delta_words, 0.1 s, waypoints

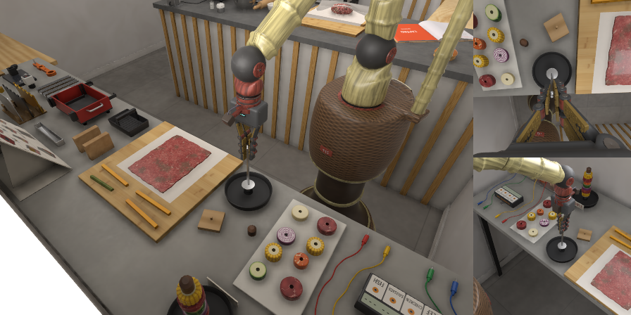R 16 577 642, 0 100 0, -78 0 62, 7. Base. Camera 759, -3 68 73, 100 4 0

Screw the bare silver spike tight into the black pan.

R right 0 ccw 1 open 10 B500500500
